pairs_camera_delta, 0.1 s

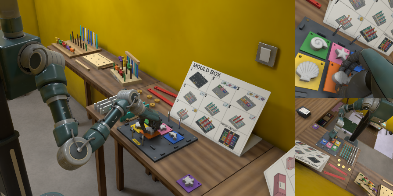R 8 143 1327, -2 86 51, 92 -18 35, 24, tips 15 28 124, 23 67 125, 6 66 125, -10 42 56, -22 42 51. Base. Camera 833, 2 -87 -50

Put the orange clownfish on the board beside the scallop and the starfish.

position x=+0 y=+1 z=+0 rotation rx=+0.2 ry=-0.1 rz=+0.2 grip=-15 thumb thumb_x=+1 thumb_y=+16 thumb_z=-4 index index_x=-1 index_y=-7 index_z=-2 middle middle_x=+0 middle_y=-7 middle_z=-3 ring ring_x=+0 ring_y=+0 ring_z=+0 little little_x=+1 little_y=-1 little_z=+1 | base forward=+0 left=+0 turn_left=+0.0
